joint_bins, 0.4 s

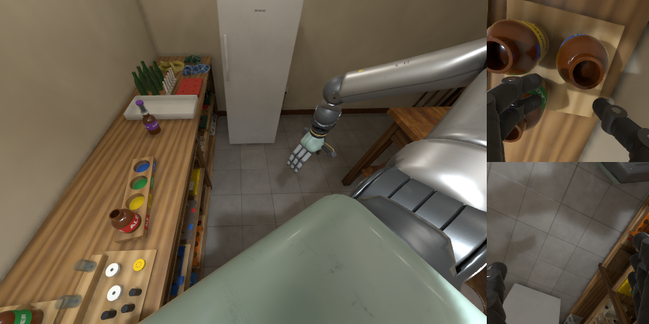R joints -13 111 -14 117 -57 6 29, 360 -501 1098, 0 -1 -100, 0 100 -1, 126, tips 0 -75 145, 23 74 147, 0 74 147, -23 74 147. L joints 107 83 -129 63 -72 11 -36, 369 723 1058, 0 0 -100, 29 96 -1, 52, tips 0 35 145, 23 -35 146, 0 -35 146, -23 -97 134. Torso joints 935. Base. Camera 117 -38 1655, 52 -32 -79, -52 -85 0

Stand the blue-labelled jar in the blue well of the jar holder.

129 128 127 128 128 128 128 255 128 128 128 128 128 128 128 128 128 128 128 128 115 123 125 109 139 142 125 106 128 128 128 128 128 128 128 128 128 128 127 127 128 128 128 128
